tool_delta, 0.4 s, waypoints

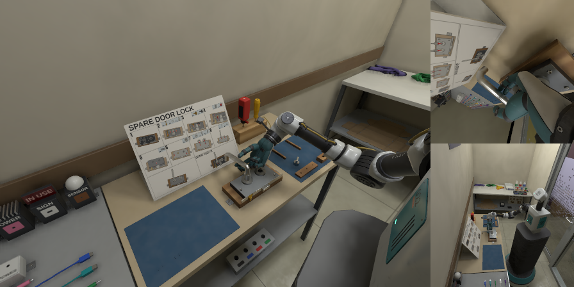R 81 542 593, -82 -8 -56, -8 100 -2, 37, tips 15 21 124, 24 73 125, 6 73 125, -10 40 62, -22 39 58. Base. Camera 1452, -2 61 79, 100 3 0

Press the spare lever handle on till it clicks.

R500499479500500500499t500499500i500499500m500500500r500500503l500500501 B500500500
